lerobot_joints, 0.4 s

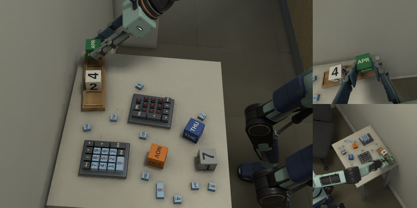R joints 34 56 29 105 8 -18 141, 693 -72 74, 70 7 -71, 9 -100 0, 39. Torso joints 381. Camera 564 632 800, -4 -58 -81, -100 -3 6
{"j1.pos": 34.2, "j2.pos": 55.6, "j3.pos": 29.4, "j4.pos": 105.0, "j5.pos": 8.0, "j6.pos": -17.8, "j7.pos": 140.6, "grip.pos": 28, "t1.pos": 380.5}

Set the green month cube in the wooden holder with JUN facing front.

{"j1.pos": 34.8, "j2.pos": 58.1, "j3.pos": 30.0, "j4.pos": 104.6, "j5.pos": 6.5, "j6.pos": -19.7, "j7.pos": 140.0, "grip.pos": 22, "t1.pos": 380.5}
